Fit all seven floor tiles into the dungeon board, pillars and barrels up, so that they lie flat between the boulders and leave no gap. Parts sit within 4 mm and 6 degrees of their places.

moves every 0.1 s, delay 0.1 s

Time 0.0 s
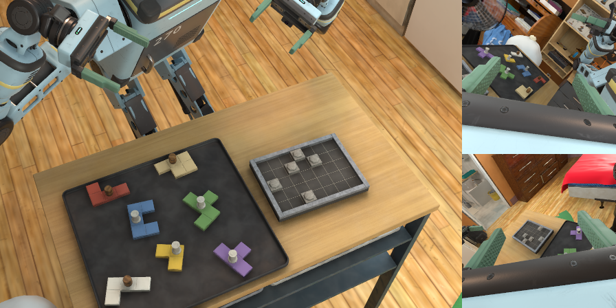C553 R454690444590530467462513408110e364737446 L525719500442507419423463552110e569774592

hold
B495502500
B484506500
B469511500
B456515500
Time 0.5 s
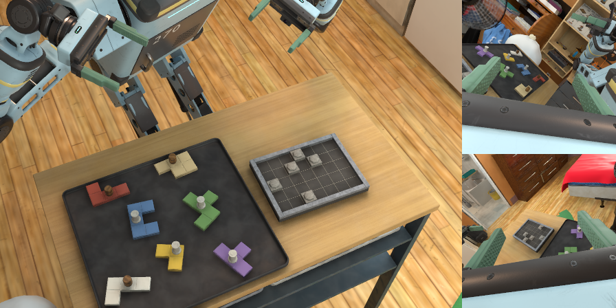C553 R453691447589530467462513409110e363737449 L523719503442508419423463552110e568774594

B450517501
B451517501
B458514500
B471510500
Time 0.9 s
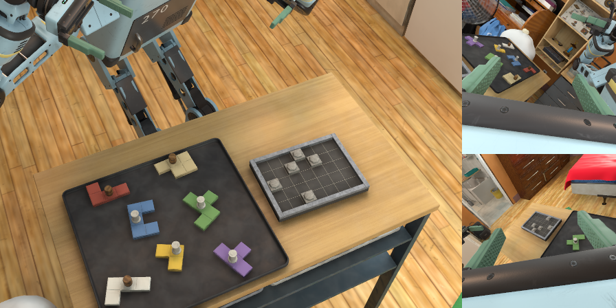C553 R443690469590530467462513408110e354737468 L513718525442507419422464552110e558774614

B487505500
hold
hold
hold
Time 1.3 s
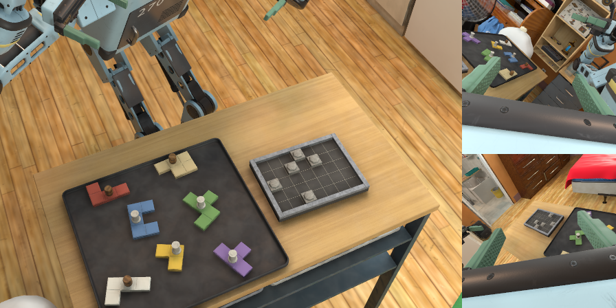C553 R441690473590530467462513408110e350737476 L511719530442507419422463551110e555774622

hold
hold
hold
hold
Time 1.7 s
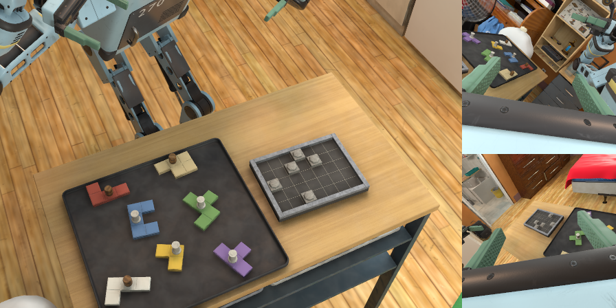C553 R441690473590530467462513408110e350737475 L511719530442507419423463552110e555774621

R501507492500500501497
R502516483501500503492
R505527472501499506500
R508535465501499508485
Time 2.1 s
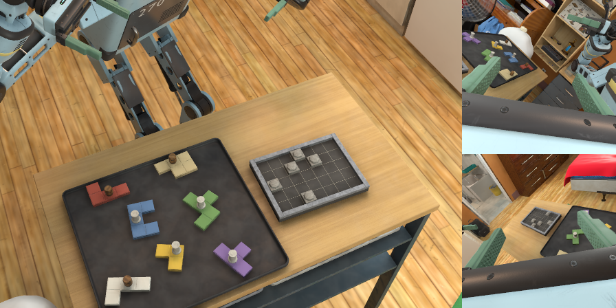C553 R441695468589533467462512408110e351740475 L511719530442507419423463552110e555774621

R511540463502500508500
R514541466502500508478
R517543470501499509500
R519545473501499510493
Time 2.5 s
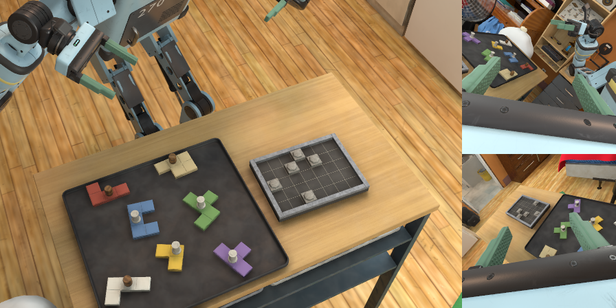C553 R447712453584544470462510408088e353748477 L511719530442507419423463552110e555774621

R520547479502499510500
R521548484502500510492
R521550490501500510500
R521550497501499510493e502487494
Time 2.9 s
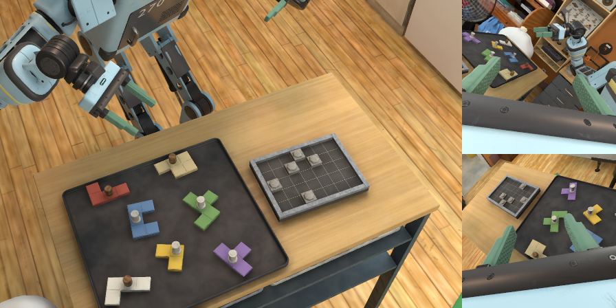C553 R456733445577557472462506408073e352745477 L511719530442507419422463552110e555774621

R519552504502499511500e507493492
R516551510502499511492e512505493
R512550517502499510500
R508550522502499510494
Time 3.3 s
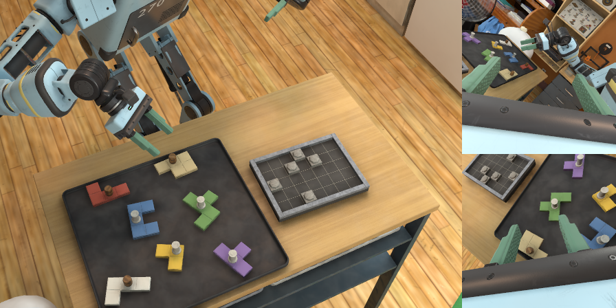C553 R464756448567570476463503407058e354743474 L511719530442507419422464552110e555774621

R503547525502499510500
R500540525502499509500
R498528519501500506500
R498517513501500504500
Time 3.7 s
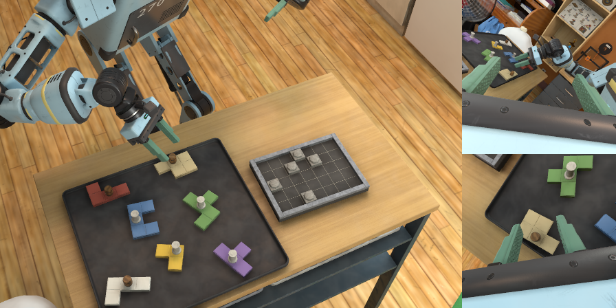C553 R465775458558579478465500406052e358751474 L511719530442507419423463552110e555774622

R498507506
R500502502500499500497
R500500500500500500497
hold
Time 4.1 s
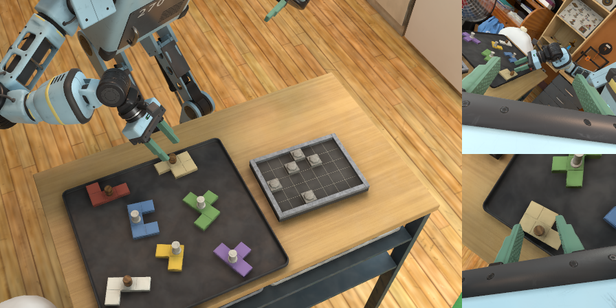C553 R464778460556580479465500406049e359753475 L511719530442507419423463552110e555774622

hold
hold
R502506502500500500493
R504512503500500500485
R504519502
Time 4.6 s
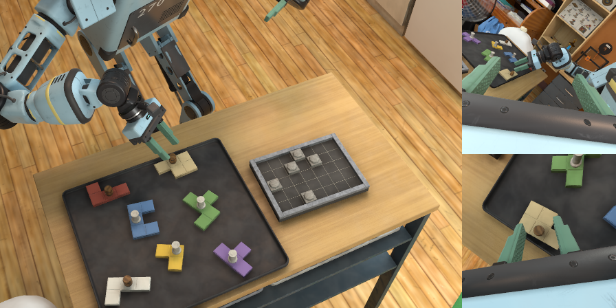C553 R464779461556580479464500407042e359753475 L511719530442507419423463552110e555774622

R502523501
R500519500
R500512500
R500506500
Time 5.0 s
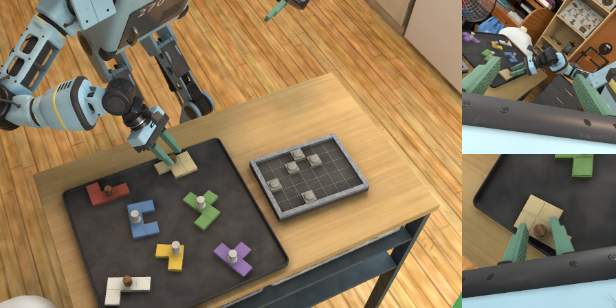C553 R465787461556580479464500407034e359757477 L511719530442507419423463552110e555774622

hold
hold
R500499500500500500466
hold
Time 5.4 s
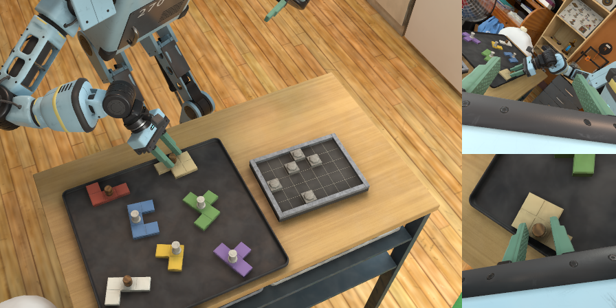C553 R465788461556580479464500407034e359758478 L511719530442507419423463552110e555774622

R500500500
hold
R500499500
R500492500
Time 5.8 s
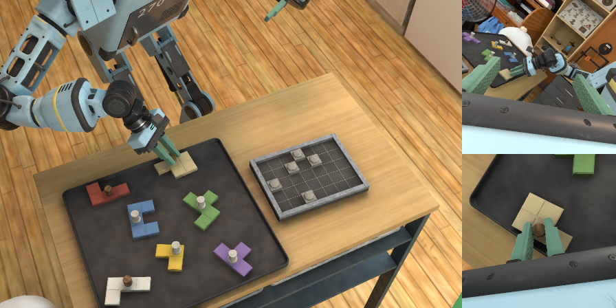C553 R465788461556580479464500407018e359758477 L511719530442507419423463552110e555774622

R500482500
R500473500
R500468500
R500474500
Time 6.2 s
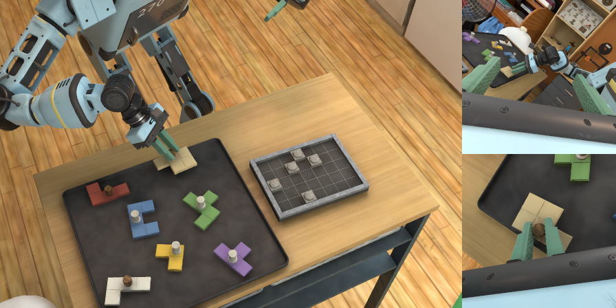C553 R465781461556580478464500407018e360756476 L511719530442507419423463552110e555774622

R500483500
R500492500
hold
hold
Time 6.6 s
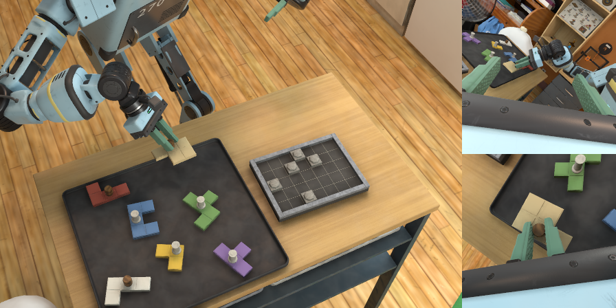C553 R465773461556580479464500407018e361753474 L511719530442507419423463552110e555774622

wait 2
R509500501
R521499502
R536499503500501500500
R547499505500502500500
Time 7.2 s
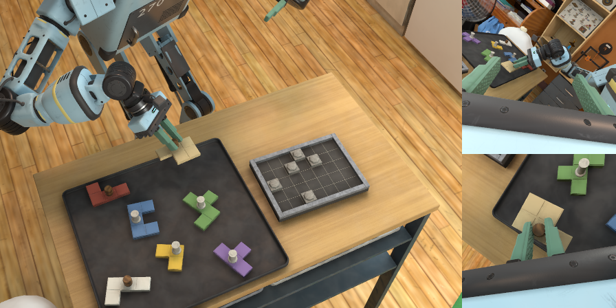C553 R469773462556580479464500407018e367757472 L511719530442507419423463552110e555774622

R551498505500503500500
R552498505
R551498505499502499500
R551498505499502499500
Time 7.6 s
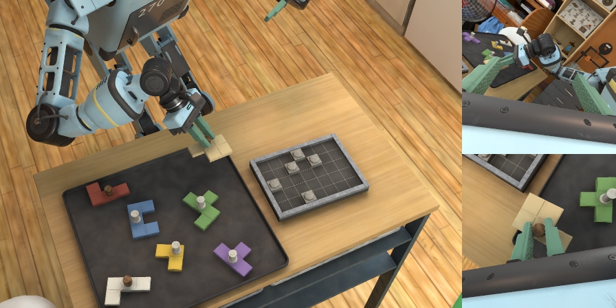C553 R491773464555581477462500408018e394765469 L511719530442507419423463552110e555774622

R551498506500502499500
R551498505500502500500
R551498505500502500500
R552498505500502499500
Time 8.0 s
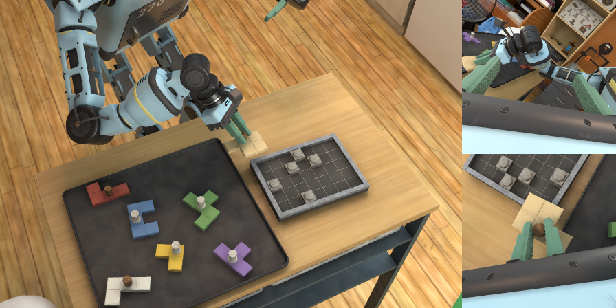C553 R513772466554580475459500409018e417766471 L511719530442507419423463552110e555774622

R551498505500502499500
R551499505500502499500
R551499504500503499500
R550499504
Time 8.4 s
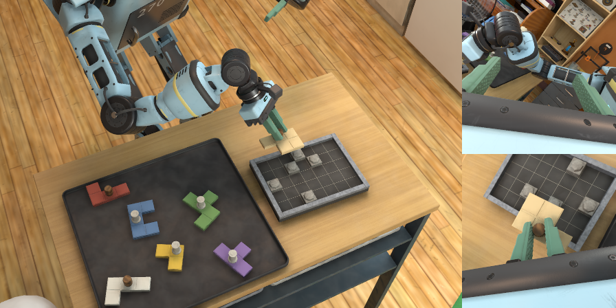C553 R536771469553580474456500410018e438761476 L511719530442507419423463552110e555774622

R547502505499502499500e536478514
R542505504e531478513
R529505501500501499500e522485512
R517505501501501499500e512490507
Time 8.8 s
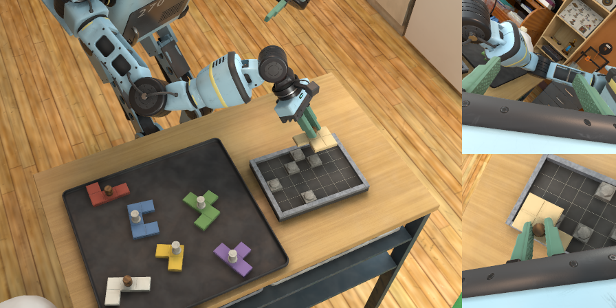C553 R557772471553580471453499412018e454752484 L511719530442507419423463552110e555775621

R507503500e504495501
R501502499
R500500499500500500500
hold
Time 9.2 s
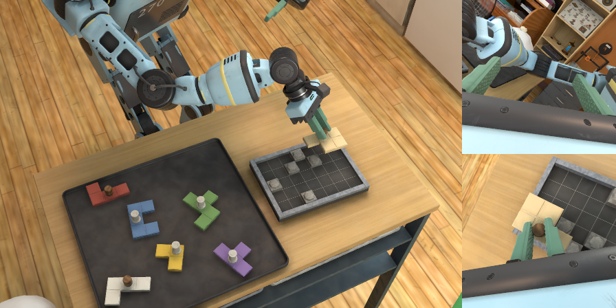C553 R561774471553580471453500412018e458749485 L511719530442507419423463552110e555775621

R500500500
hold
R499503500
R499506501
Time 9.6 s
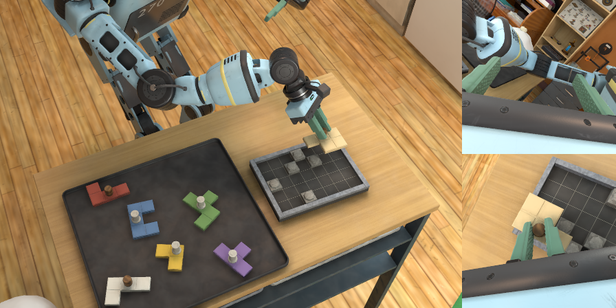C553 R561774471553580471453499412018e458749485 L511719530442507419423463552110e555774621

R500511502500499500500
R500515502
R500515501
R500512500
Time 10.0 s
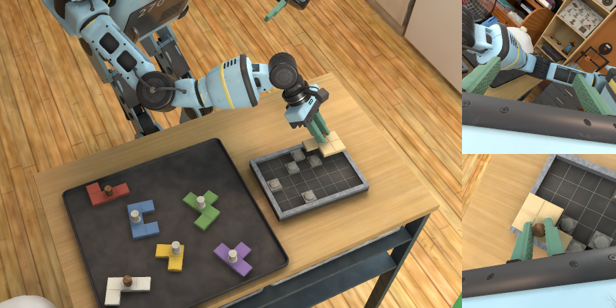C553 R561779472553580472453500411018e457751486 L511719530442507419423463552110e555774621

R500508500
R500506500
hold
hold
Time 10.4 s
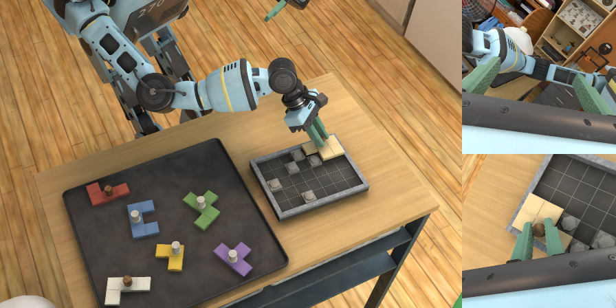C553 R561782472553580472453500411018e456753486 L511719530442507419423463552110e555774621

hold
R499500500
R499502500
R500503500
R500503500
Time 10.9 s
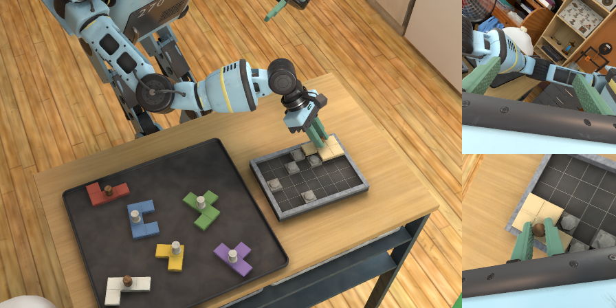C553 R561783472553580472453500412018e456754486 L511719530442507419423463552110e555774621

R500503500
R500503500
R500504501
R500504501
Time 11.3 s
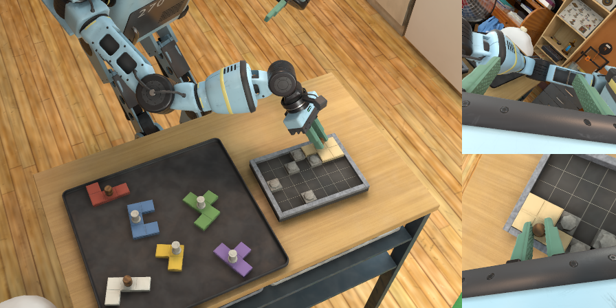C553 R561784472553580472453500412018e456754486 L511719530442507419423463552110e555774621

R500503501
hold
R500501500
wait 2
R500501500500500500510
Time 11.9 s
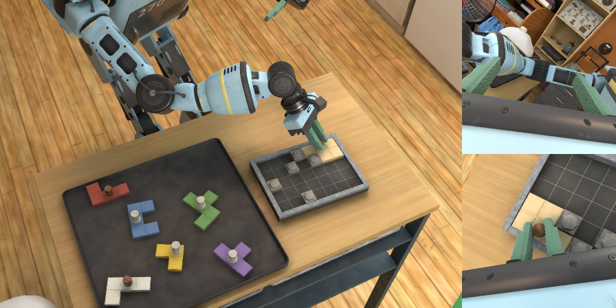C553 R561785472553580472454499411018e456755487 L511719530442507419423463552110e555774621

hold
hold
hold
R500494500
R500485500
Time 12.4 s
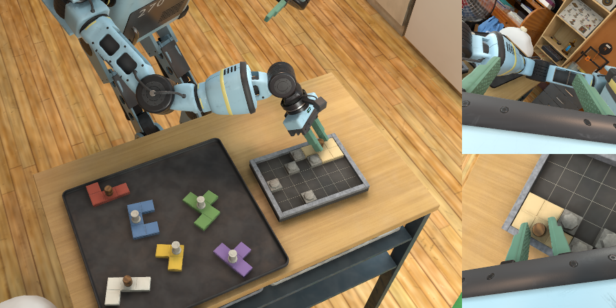C553 R561786472553580472454499411028e456755487 L511719530442507419423463552110e555774621

R498475498
R493467495500501500500
R483471486500504500503
R469486474500507500500
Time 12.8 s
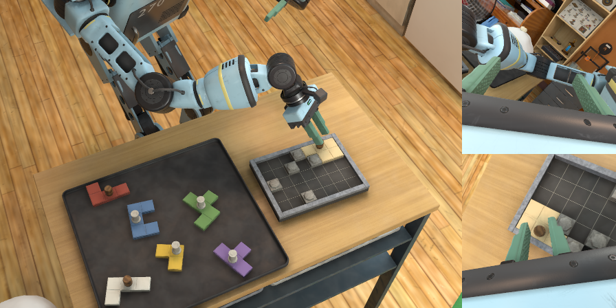C553 R560776471553580471453499412028e456751484 L511719530442507419423463552110e555774621

R460498466500509500500
R457502464500510499500
R457502464500510499500
R457502464500510500500
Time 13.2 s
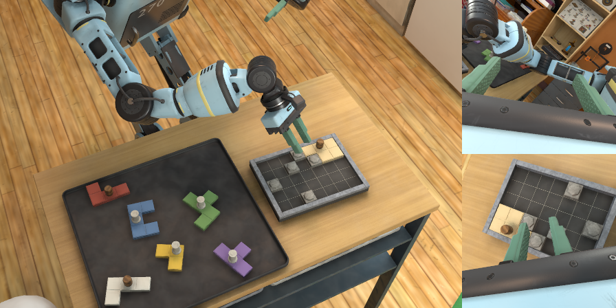C553 R544772458550579464442500418031e444753475 L511719530442507419423463552110e555775621

R457502464500510500504
R457503465500510500500
R457502464500510500500
R458502465500509500500
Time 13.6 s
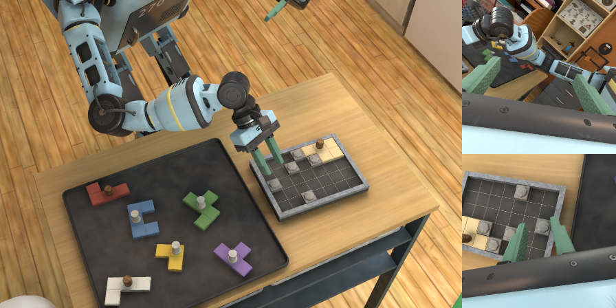C553 R525773442544579457431500428035e428755469 L511719530442507419423463552110e555774621

R458502465500509500504
R457502465500510500500
R456501464500511500500
R457502465500510500500
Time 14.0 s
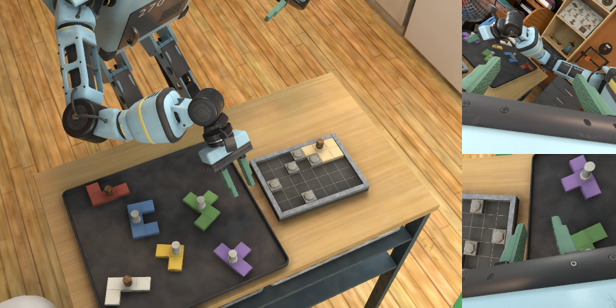C553 R507774427538579451421500439039e414755465 L511719530442507419423463552110e555774621

R457502465499510500503
R456502464499510500500
R457502465500510500500
R457502465500510500500
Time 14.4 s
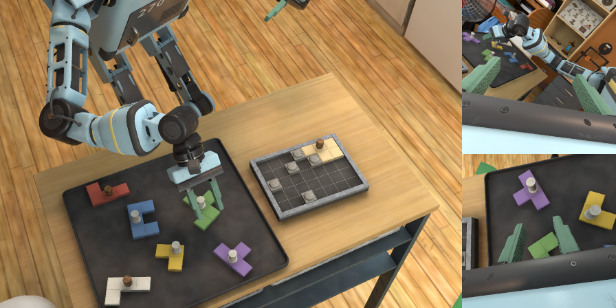C553 R488775411530578446412500452042e401754463 L511719530442507419423463552110e555774621

R457502465500510500504
R456501465499510500500
R456502466499510500500
R456502465500510500500
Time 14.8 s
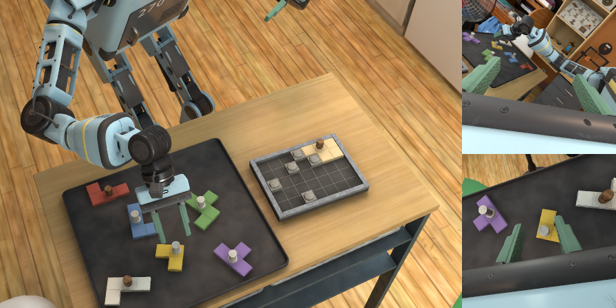C553 R469776395522578442406500465046e391752463 L511719530442507419423463552110e555774621

R458502466500509500503
R461501469499509500500
R468501475499507500500
R479501483500505500500
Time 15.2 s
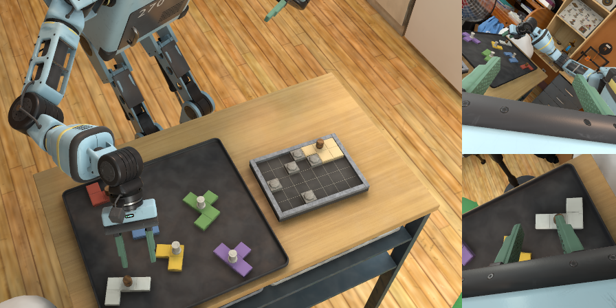C553 R451777381513578439402500479049e386749463 L511719530442507419423463552110e555774621

R488500491500503500500
R496500497
hold
hold
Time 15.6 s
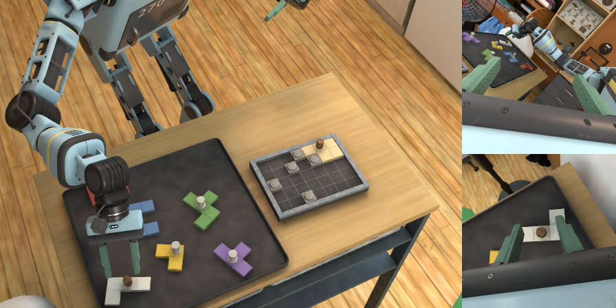C553 R445777376510578438401500484049e385748462 L511719530442507419423463552110e555774621

R502507500500500500492
R503514499500500500485
R502521499
R501523500
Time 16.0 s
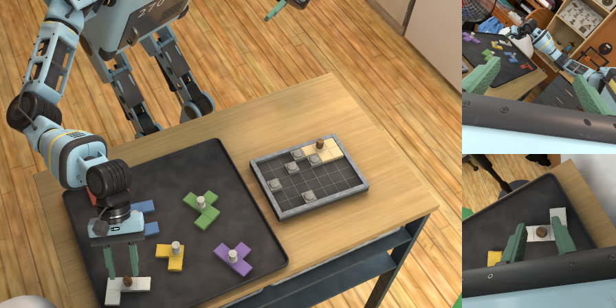C553 R445780376510578438401500484034e385749463 L511719530442507419423463552110e555774621

R501520500
R501512500
R500506500
hold
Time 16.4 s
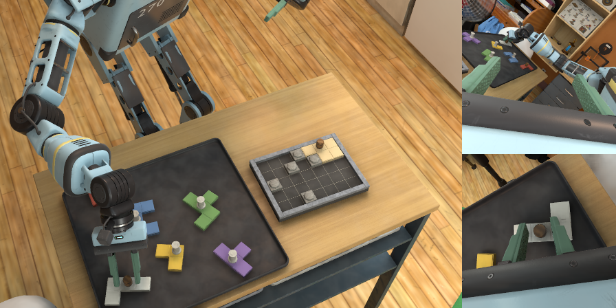C553 R446788375510578438401500484034e386752464 L511719530442507419423463552110e555774621

hold
R500500500500500500466
hold
hold
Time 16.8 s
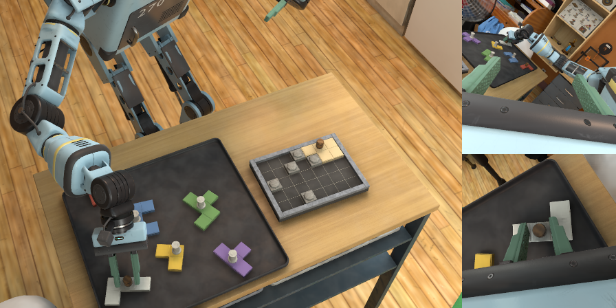C553 R446788375510578438401500484024e386752464 L511719530442507419423463552110e555774621

hold
R500498500
R500491500
R500482500
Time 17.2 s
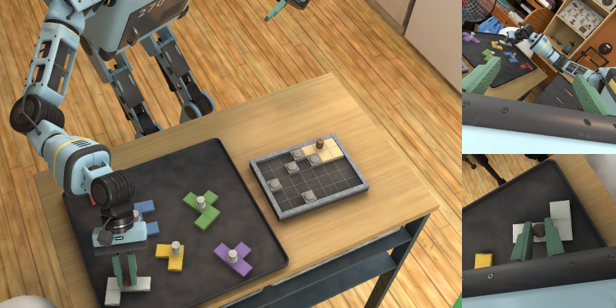C553 R446788375510578438401500484018e386752464 L511719530442507419423463552110e555774621

R500473501
R500468501
R500474500
R500484500
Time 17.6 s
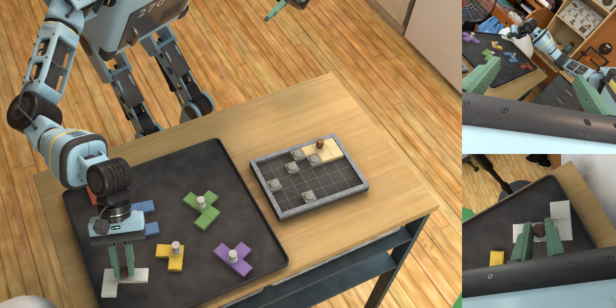C553 R446776375510578438401500484018e385749462 L511719530442507419423463552110e555774621

R500493500
hold
hold
R507499506500499500500
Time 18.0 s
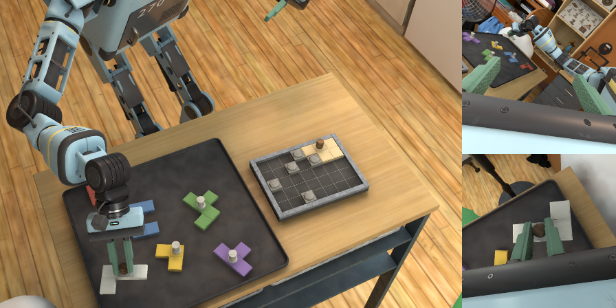C553 R446773376510578438401500484018e386747462 L511719530442507419423463552110e555774621

R515499514500498500500
R526500524500497500500
R534499532500496500500
R538499536500496500500
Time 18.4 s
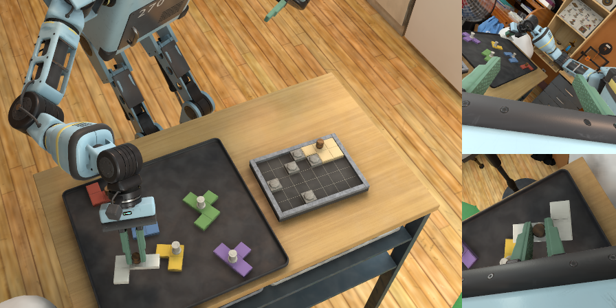C553 R454773383513578438402500480018e387748462 L511719530442507419423463552110e555774621

R538499536500496500500
R537499536500495500500
R537499535500495500500
R538499535500495500500
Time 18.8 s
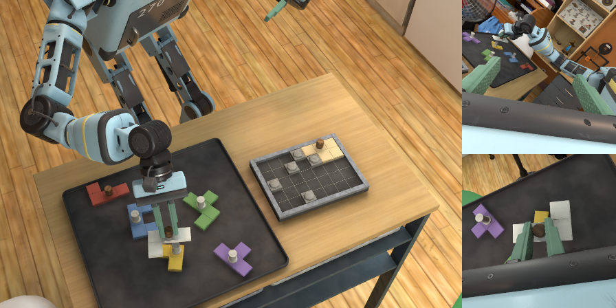C553 R470772399517577439404500473018e392752463 L511719530442507419423463552110e555774621

R538499536500496500500
R538499536500496500500
R538499536500495500500
R538499536501495500500e526498501
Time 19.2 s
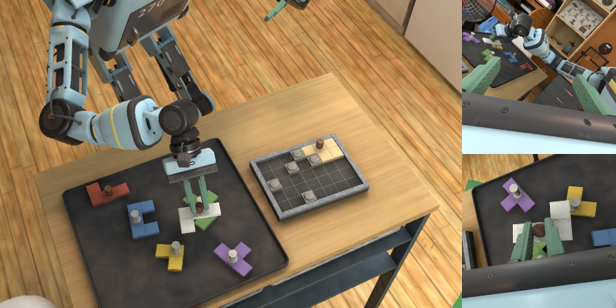C553 R486772415521577440406500467018e402755463 L511719530442507419423463552110e555774621

R538498536500495500500e525490498
R537498535500495500500e525490499
R537499536500495500500e528490501
R538499536500496500500e529488501
